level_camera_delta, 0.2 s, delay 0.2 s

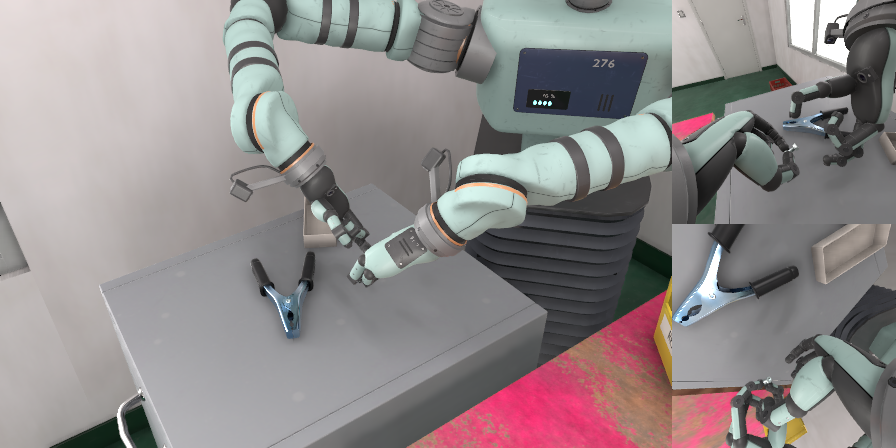R 5 471 624, 49 42 -77, 37 69 62, 37, tips 13 6 97, 12 75 98, 5 37 62. L 19 493 599, -24 81 53, 83 -11 55, 0, tips 15 -30 91, 16 -46 92, 4 -34 53. Camera 570, -3 57 82, 100 5 0

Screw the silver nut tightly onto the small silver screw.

R495494499469496509507t500494504i500504503m500500500 L500500500500500500501t500494497i501506497m500500500
